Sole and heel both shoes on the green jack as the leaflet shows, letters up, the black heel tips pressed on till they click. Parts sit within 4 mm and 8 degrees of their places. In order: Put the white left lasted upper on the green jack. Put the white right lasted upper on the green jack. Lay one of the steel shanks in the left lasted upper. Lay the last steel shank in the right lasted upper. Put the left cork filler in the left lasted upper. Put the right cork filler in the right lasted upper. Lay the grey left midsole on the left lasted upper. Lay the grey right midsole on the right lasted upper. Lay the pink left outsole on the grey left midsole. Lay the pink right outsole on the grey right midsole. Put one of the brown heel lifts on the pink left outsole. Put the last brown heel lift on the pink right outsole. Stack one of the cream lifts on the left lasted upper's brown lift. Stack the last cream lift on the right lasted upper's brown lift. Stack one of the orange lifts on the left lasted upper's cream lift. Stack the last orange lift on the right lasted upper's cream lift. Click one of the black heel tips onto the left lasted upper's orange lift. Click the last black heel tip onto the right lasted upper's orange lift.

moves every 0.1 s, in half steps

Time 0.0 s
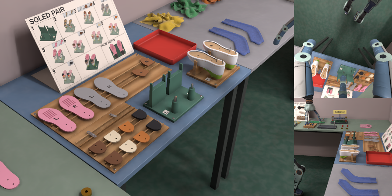C537 R623641499500600500424500435142t500418647i571541647m429541647e669533441

hold
B502501501
B509505502
B518510504
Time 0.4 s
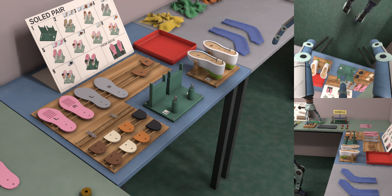C537 R621640500500600500424500435142t500418647i571541647m429541647e668533442

B528515507
B536519509
B543523511
B548525513
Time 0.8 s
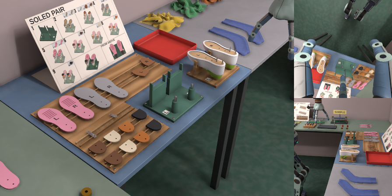C537 R604641504500600500426500433142t500418647i571541647m429541647e652533447

B553528514
B556530514
B559533515
B559532516
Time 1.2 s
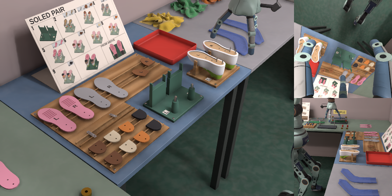C537 R572641512500600500429500429142t500418647i571541647m429541647e626533456

B559532516
B556530514
B553528513
B548526513
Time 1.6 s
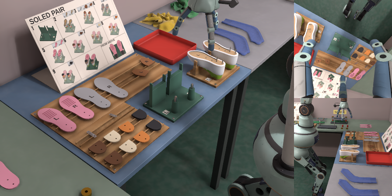C537 R546641516500600500432500427142t500418647i571541647m429541647e598533464

B542523511
B536519509
B528515507
B519510505
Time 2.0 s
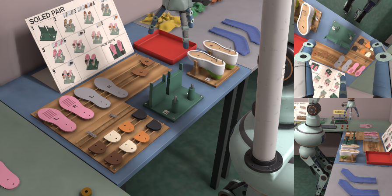C537 R526641519500600500434500425142t500418647i571541647m429541647e580533468

B510505503
hold
hold
hold
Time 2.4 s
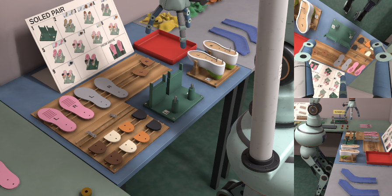C537 R524641519500600500434500424142t500418647i571541647m429541647e578533469

hold
hold
R500498500
Re505510496
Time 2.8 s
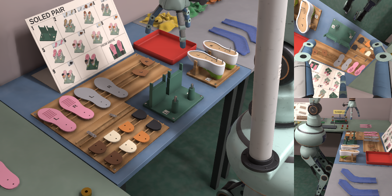C537 R523640519500600500434500424142t500418647i571541647m429541647e578533469

R500498500e509520490
Re513530489
Re514534487
Re513536487
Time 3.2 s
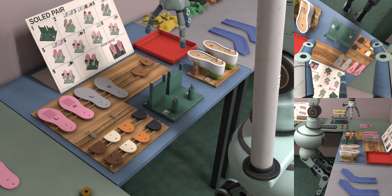C537 R523640519500600500434500424142t500418647i571541647m429541647e580538467

R500500500e511532490
Re508528493
R500502500e506522494
Re503512497
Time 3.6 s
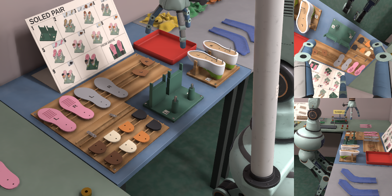C537 R524641519500600500434500424142t500418647i571541647m429541647e582545465

hold
hold
hold
hold
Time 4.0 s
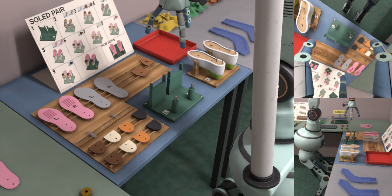C537 R523641519500600500434500424142t500418647i571541647m429541647e582545465

R515512514500514500500t500504500i496498500m504498500
R531522528500530500500t500512500i490494500m510494500
R539528533500538500500i490494500m510494500
R541530532500538500500t500510499i491495499m509495499
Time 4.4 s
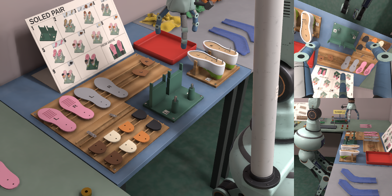C537 R529644524500600500422500438127t500428647i562536647m438536647e581545465

R541530532500538500500t500506500i491495500m509495500
R541530534502540499500t500505500i490495500m510495500
R541530534501540497500t500505500i490494500m510494500
R541530532501538497500t500507500i490494500m510494500
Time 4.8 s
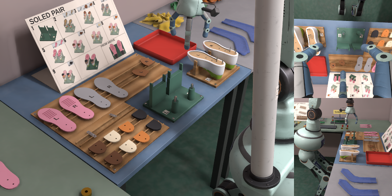C537 R538651531500600499407500463105t500436647i551530647m449530647e579546468

R541530534502538499500t500508500i490494500m510494500
R541532534500538500500t500508500i496498500m504498500
R541532532500538500500t500508500i496498500m504498500
R541532532502540499500t500508500i497498500m503498500
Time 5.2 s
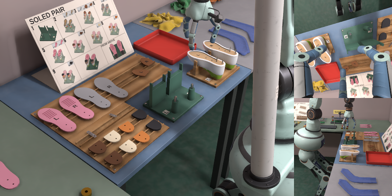C537 R547658539500600499400500491087t500445647i543525647m457525647e577547473

R539534533502540499500t500508500
R539534533502540499500t500507499i487492498m513492498
R539534533499538498500t500503500i499499500m501499500
R538534531499538498500t500511498i487493497m513493497
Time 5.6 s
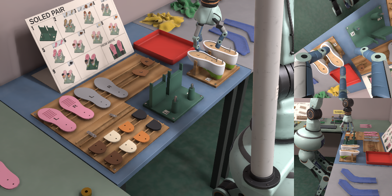C537 R556666547500600499403500524069t500454646i536520646m464520646e576549480

R538536531502538499500t500500501i505503501m495503501
R538538531502538499500t500498500
R539538529500540500500t500495501
R538536531502538499500
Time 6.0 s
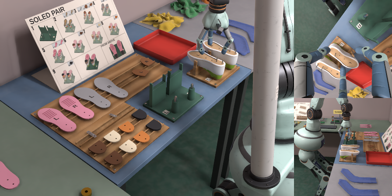C537 R565674553500600499414500552074t500454647i539522647m461522647e575552489

R536536532502532499500
R535536528502526499500
R529536522502516499500
R520536516
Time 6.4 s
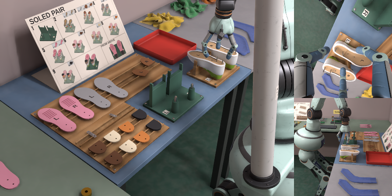C537 R571682559500600500424500565075t500454647i540523647m460523647e576556498

R511524509500500500500
hold
R500500500
hold
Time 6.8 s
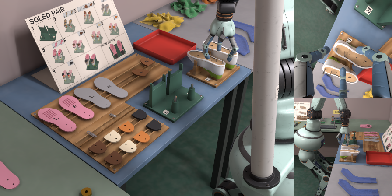C537 R572684560500600500424500565075t500454647i540523647m460523647e576558501

R500504500
R501520497
R500540494
R501548496
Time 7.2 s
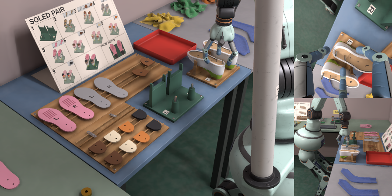C537 R572690559500600500424500565075t500454647i540523647m460523647e575559503

R499544498
R500526500
hold
hold
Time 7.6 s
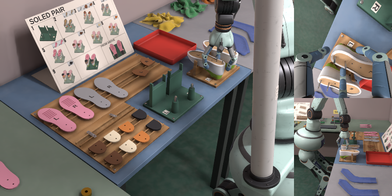C537 R573694559500600500424500565075t500454647i540523647m460523647e575562507

Rt500505500i495497500m505497500
hold
Rt500505500
Rt500505500i495497500m505497500
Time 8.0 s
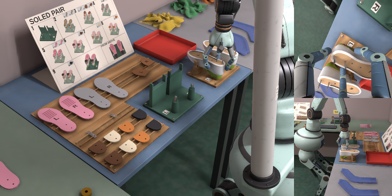C537 R573694559500600500424500565065t500459647i535520647m465520647e575562507

Rt500505500i495497500m505497500
Rt500505500i495497500m505497500
Rt500500499i495497500m505497500
Rt500499500i495497500m505497500
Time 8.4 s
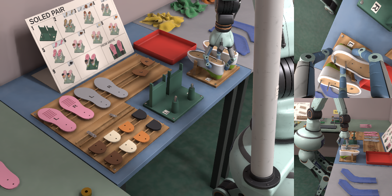C537 R573694559500600500424500565056t500462647i530518647m470517647e575562507

Ri499499500m505497500
Ri500500499m505497499
Rt500501500i497499499m502499499
Rt500510498i486493496m511494496
Rt500518494i476487490m521488490
Rt500523492i470483485m528484485
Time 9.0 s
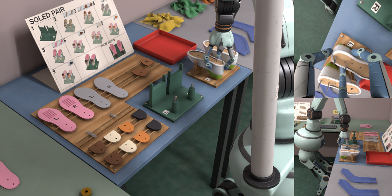C537 R573694559500600500424500565049t500463646i528516647m475514646e575562507

R500500500
Rm527486486
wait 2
R500470500
R500442500
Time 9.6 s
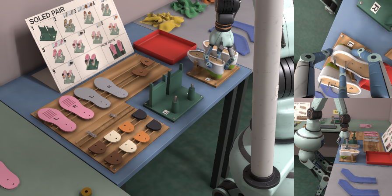C537 R572692559500600500424500565048t500464646i528516647m475514646e575561506

R499428496
R493432492
R476436474
R459444455
